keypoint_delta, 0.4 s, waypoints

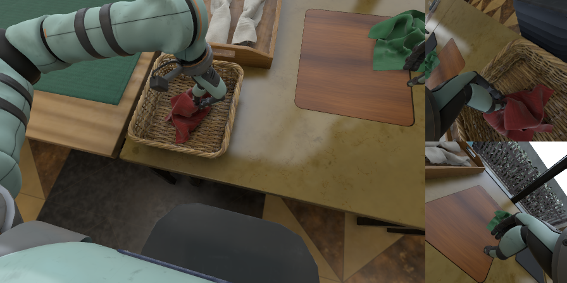R 362 353 265, -1 100 0, 24 1 97, 25, tips 13 20 104, 18 58 105, 3 58 105. L -51 413 249, -40 92 7, -90 -40 16, 0, tips 12 -28 105, 19 -38 104, 3 -41 105. Base. Head 14 54. Camera 475, -6 93 35, 100 7 0

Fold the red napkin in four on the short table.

R500500500499500496501500504t500500500i500500500m500501499 L502503499499499501499499501t502482494i498507497m501504498 B500500500
